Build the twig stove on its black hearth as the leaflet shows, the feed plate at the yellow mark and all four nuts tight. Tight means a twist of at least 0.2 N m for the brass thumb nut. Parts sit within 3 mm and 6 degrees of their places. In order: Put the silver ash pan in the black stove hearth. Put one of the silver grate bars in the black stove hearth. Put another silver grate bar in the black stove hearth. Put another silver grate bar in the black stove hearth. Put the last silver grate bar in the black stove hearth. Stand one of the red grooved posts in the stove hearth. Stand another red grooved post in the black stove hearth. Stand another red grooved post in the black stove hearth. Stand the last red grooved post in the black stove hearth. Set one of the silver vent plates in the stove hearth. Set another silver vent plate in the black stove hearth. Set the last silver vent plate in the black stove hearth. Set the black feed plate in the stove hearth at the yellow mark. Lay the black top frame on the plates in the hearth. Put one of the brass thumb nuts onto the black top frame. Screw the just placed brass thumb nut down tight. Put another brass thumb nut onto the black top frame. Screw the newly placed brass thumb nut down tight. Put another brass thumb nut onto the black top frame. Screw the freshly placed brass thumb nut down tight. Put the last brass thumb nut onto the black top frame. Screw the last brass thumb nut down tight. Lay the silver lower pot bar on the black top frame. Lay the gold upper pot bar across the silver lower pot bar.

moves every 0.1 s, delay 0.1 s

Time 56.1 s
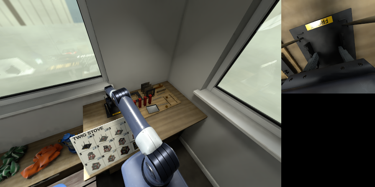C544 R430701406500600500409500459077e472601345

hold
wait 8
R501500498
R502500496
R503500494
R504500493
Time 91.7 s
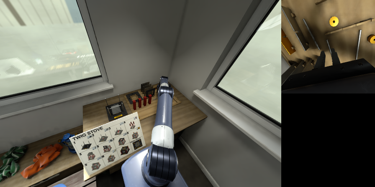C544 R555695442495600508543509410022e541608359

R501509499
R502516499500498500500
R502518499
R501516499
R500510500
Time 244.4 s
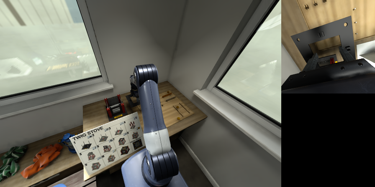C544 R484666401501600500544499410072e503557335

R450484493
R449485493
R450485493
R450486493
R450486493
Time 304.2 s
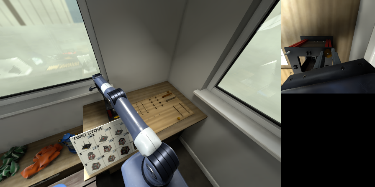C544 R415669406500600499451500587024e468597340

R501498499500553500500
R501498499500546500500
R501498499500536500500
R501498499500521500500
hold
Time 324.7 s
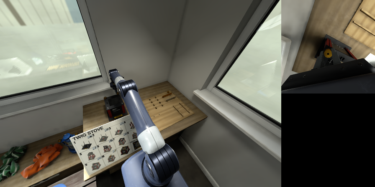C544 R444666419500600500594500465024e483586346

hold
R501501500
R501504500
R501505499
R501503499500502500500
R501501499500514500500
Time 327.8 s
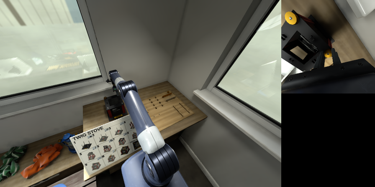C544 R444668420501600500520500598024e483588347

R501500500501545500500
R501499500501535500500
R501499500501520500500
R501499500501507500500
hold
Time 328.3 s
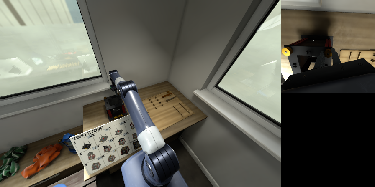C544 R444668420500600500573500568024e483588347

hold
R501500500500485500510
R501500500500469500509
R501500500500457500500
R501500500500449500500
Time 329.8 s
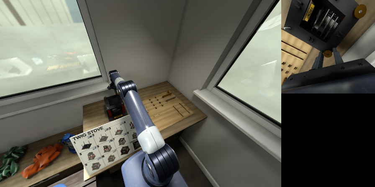C544 R444668420500600500401500514033e483588347

R501499499500445500500
R501499499500445500500
R501499499500445500500
R501499499500446499500
R501500499500445499500
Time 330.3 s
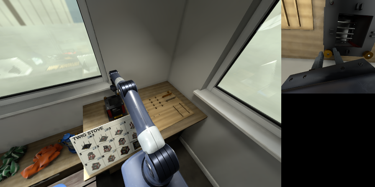C544 R444668420500600500446500416033e483587347

R501500499500446500500
R501499500500446500500
R501499500500446500500
R501499499500445500500
R501499499500445500500
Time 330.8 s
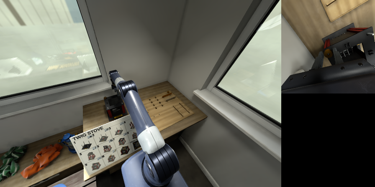C544 R444669420500600500544500410033e483588347

R501499499500445500500
R501500499500448500500
R501499499500454500500
R500499500500466500467
R500499500500495500500
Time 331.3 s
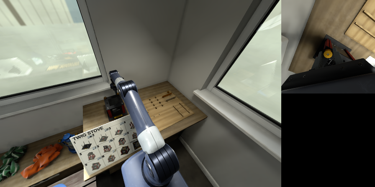C544 R444668419500600500599500484033e483588347

R501500499500522500500
R501500499501540500500
R501500499501551500500
R500500499500554500500
R500499499500554500500
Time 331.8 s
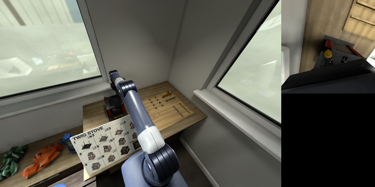C544 R444669420500600500580500440024e483588347

R500499499500555501500
R500499499500555501500
R500499499501554500500
R500499500501555500500
R500499500500555501500
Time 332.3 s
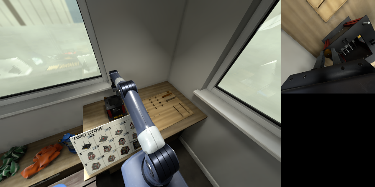C544 R444669419501600500490500401024e483588347

R500499500501555501500
R500499500501555500500
R500499500500555500500
R500499500501554500500
R500499500501555500500
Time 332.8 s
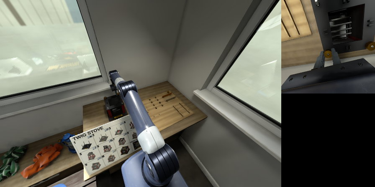C544 R444669419501600499405500468024e483588347

R501499500501555500500
R501499500501555500500
R501499500501554500500
R501499500501555500500
R501499500501555500500
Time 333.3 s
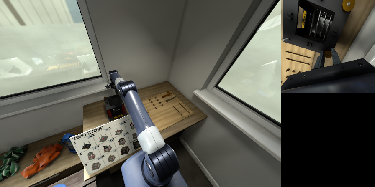C544 R444669419501600500424501566024e483588347

R501499500501554500500
R501499500501554500500
R501499500501555500500
R501499500501554500500
R501499500501554500500
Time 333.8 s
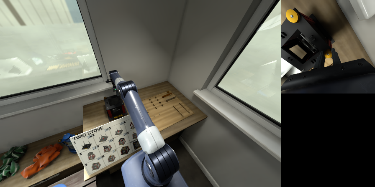C544 R444669419500600499518501598024e483588347

R501499499501546500500
R501499499501535500500
R501499499500520500500
hold
hold
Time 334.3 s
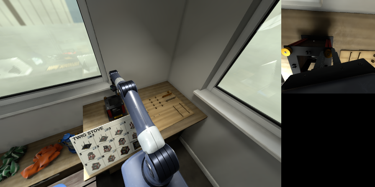C544 R444669420500600500573500568024e483588347

R501499499500485500510
R501499499500470500509
R501499499500458500500
R501499500500449500500
R501499500500445500500
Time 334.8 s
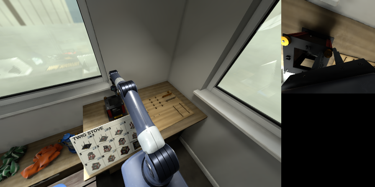C544 R444669419500600500542500591033e483588347

R501499499500446500500
R501499499500446500500
R501499499500445500500
R501499499500445500500
R501499499500446500500
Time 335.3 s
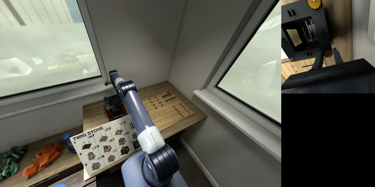C544 R444669420500600500435500576033e483588347

R501499500500446500500
R501499500500446500500
R501500499500446500500
R501499499500445500500
R501499499500445500500
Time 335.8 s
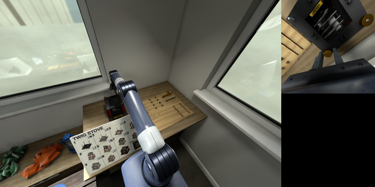C544 R444669420500600500402500483033e483588347

R501499499500445500500
R501499499500446500500
R501499499500446500500
R501499499500445500500
R501499500500445499500
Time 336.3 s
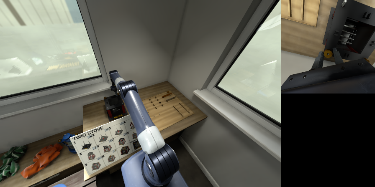C544 R444669420500600500465500406033e483588347

R500499500500446499500
R500500499500445500500
R501500499500445500500
R501499499500446500500
R501499499500445500500
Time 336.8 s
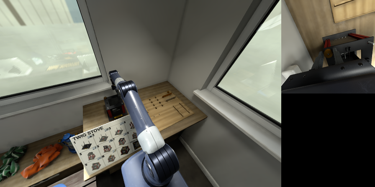C544 R444669420500600500554500416033e483588347

R501499499500447500500
R501499500500454500500
R501499500500466500467
R501499499500494500500
R501499499500522500500
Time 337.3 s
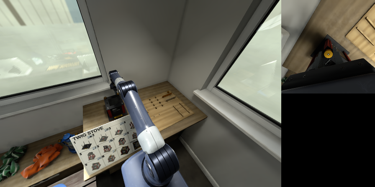C544 R444669420501600500599499490029e483588347

R500499499500541501500
R500499499501550501500
R500499500500554500500
R500499500500555500500
R500499500500556500500
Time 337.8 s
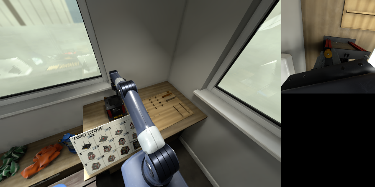C544 R444669420500600500559500419024e483588347

R500499500500555500500
R500499500501554500500
R500499500501554500500
R500499500501555500500
R500499500501554500500
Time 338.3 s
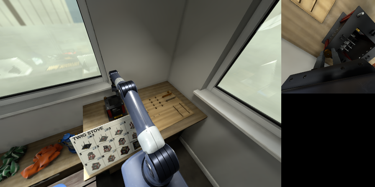C544 R444669419501600499460500408024e483588347

R500499500501555500500
R500499500501555500500
R500499500501555500500
R500499500501553500500
R500499500501554500500
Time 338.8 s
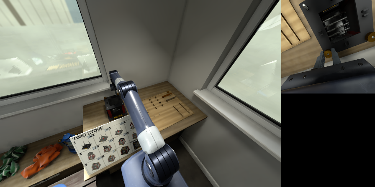C544 R444669419500600499401500488024e483588347

R501499500501555500500
R501499500501554500500
R501499500501554500500
R501499500501555500500
R501499500501555500500
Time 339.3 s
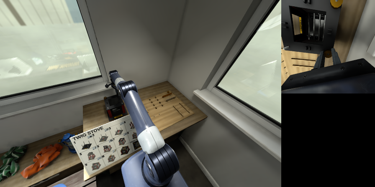C544 R444669419500600500439501579024e483588347

R501499500501555500500
R501498500501555500500
R501498500501555500500
R501498500501554500500
R501498500501546500500
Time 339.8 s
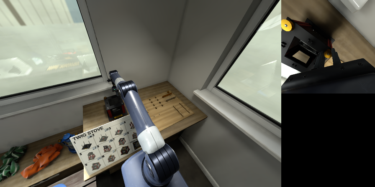C544 R444669419500600499537500593024e483588347

R501498500501536500500
R501498500501520500500
hold
hold
hold
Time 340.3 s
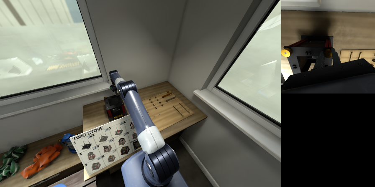C544 R444669419500600500573500568024e483588347

R501498500500486500510
R501498500500470500509
R501499499501457500500
R501500499500449500500
R500499499500445499500
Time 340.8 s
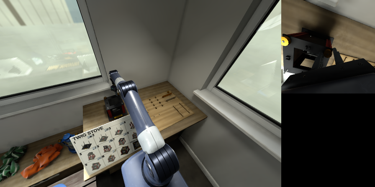C544 R444669420500600500542500591033e483588347

R501500499500445500500
R501500499500446500500
R501499500500445500500
R500499499500445500500
R501499499500446500500
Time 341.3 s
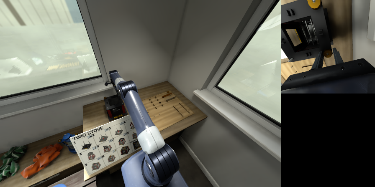C544 R444669420500600500435500576033e483588347

R501499499500445500500
R501499499500446500500
R501499499500446500500
R501499499500446500500
R501499499500445499500
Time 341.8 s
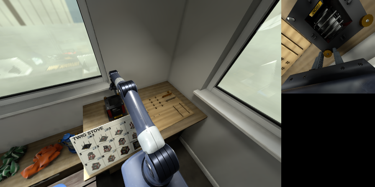C544 R444669420500600500402500482033e483588347

R501499499500446499500
R501499499500444500500
R501499500500446500500
R501499500500446500500
R501500499500446500500
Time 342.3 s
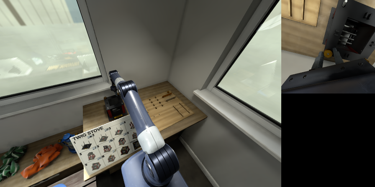C544 R444669420500600500465500406033e483588347

R501499499500446500500
R501499499500446500500
R501499499500445500500
R501499499500446500500
R501499500500445500500
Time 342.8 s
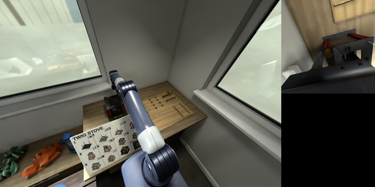C544 R444669420500600500563500422033e483588347

R501499500500447500500
R501500499500454500500
R501500499500466500467
R501499499501493500500
R501499499501522500500
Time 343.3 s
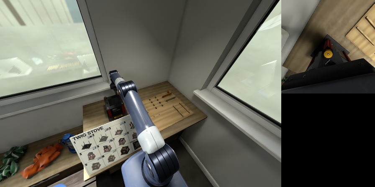C544 R444669420500600500599500490027e483588347

R501499499500541500500
R500499499500551500500
R500499499500554500500
R500499499500554501500
R501499500500554501500
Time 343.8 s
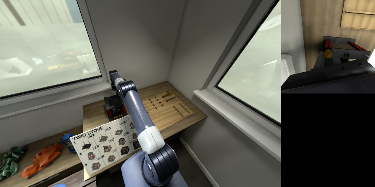C544 R444669420501600500558499419025e483588347

R501499500500555500500
R501498500501555500500
R500498500501555500500
R500498500501555500500
R500498500501555500500
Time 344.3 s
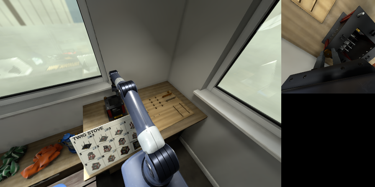C544 R444669419501600500460500409024e483588347

R501498500501554500500
R501498500501554500500
R501498500501554500500
R501498500501555500500
R501498500501555500500
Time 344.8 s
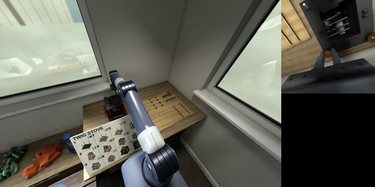C544 R444669419500600499401500487024e483588347

R501498500501556500500
R501498500501554500500
R501498500501555500500
R501498500501555500500
R501498500501554500500
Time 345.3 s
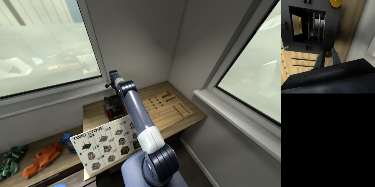C544 R444669419500600500432501573024e483588347

R501498500501555500500
R501498500501555500500
R501498500501555500500
R501498500501554500500
R501498500501547500500
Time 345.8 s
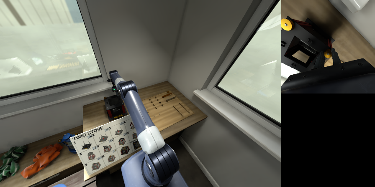C544 R444669419500600500537500593024e483588347

R501498500501535500500
R501498500501521500500
hold
hold
hold
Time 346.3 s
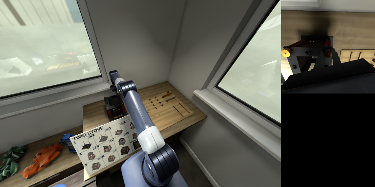C544 R444669419500600500573500568024e483588347

R501498500500485500510
R501498500500470500509
R501498500501458500500
R501500499500449500500
R501500498500446500500
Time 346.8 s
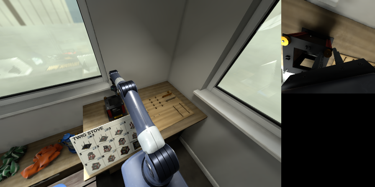C544 R444669420500600500532500595033e483588347

R501500499500446500500
R501499499500446500500
R501499499500446500500
R501499499500445500500
R501499499500446500500
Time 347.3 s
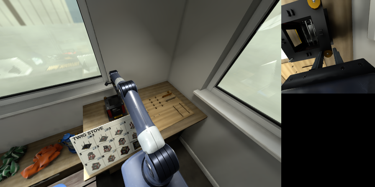C544 R444669420500600500435500576033e483588347

R500499499500445500500
R500499499500446500500
R501499499500446499500
R501499500500446499500
R501499500500445500500
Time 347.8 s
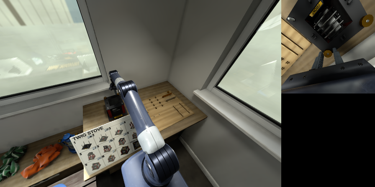C544 R444669420501600500402501482033e483588347

R501500499500446500500
R501499499500446500500
R501499499500445500500
R501499499500445500500
R501499499500445500500
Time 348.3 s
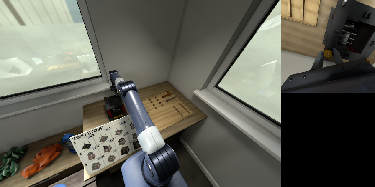C544 R444669420500600500464500407033e483588347

R501499499500444500500
R501499499500445500500
R501499500500446500500
R501499500500445500500
R501499499500445500500
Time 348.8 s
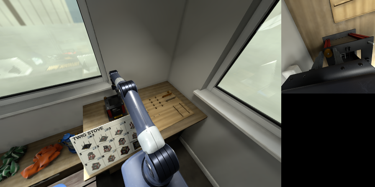C544 R444669420500600500563500422033e483588347

R501499499500446500500
R501499499500454500500
R501500499500467500467
R501499499501494500500
R501499500501521500500
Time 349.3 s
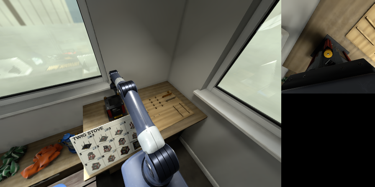C544 R444669420500600500599500490026e483588347

R501499500500540500500
R501499499500550500500
R501499500500552500500
R500499500500553500500
R500499500501552500500
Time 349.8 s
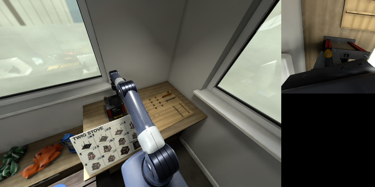C544 R444669420501600500561499421025e483588347

R500499500501553501500
R501499500500553501500
R501499500500552500500
R501499500500552500500
R501499500500552500500
